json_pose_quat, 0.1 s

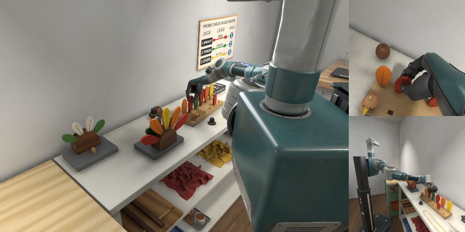R 135 -757 101, 28 20 -94, 77 -63 9, 4, tips 15 36 124, 24 55 125, 6 55 125, -10 41 64, -21 39 58. Base. Camera 244 363 619, -2 -88 -48, -100 2 0
{"arm": {"position": [0.135, -0.757, 0.101], "rotation": [0.032, -0.885, -0.431, -0.173], "gripper": 0.004, "thumb": [0.015, 0.036, 0.124], "index": [0.024, 0.055, 0.125], "middle": [0.006, 0.055, 0.125], "ring": [-0.010, 0.041, 0.064], "little": [-0.021, 0.039, 0.058]}, "base": [0.000, 0.000, 0.000]}

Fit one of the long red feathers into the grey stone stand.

{"arm": {"position": [0.134, -0.758, 0.103], "rotation": [0.033, -0.885, -0.431, -0.174], "gripper": 0.000, "thumb": [0.016, 0.047, 0.121], "index": [0.023, 0.049, 0.123], "middle": [0.006, 0.050, 0.122], "ring": [-0.010, 0.041, 0.061], "little": [-0.020, 0.040, 0.055]}}
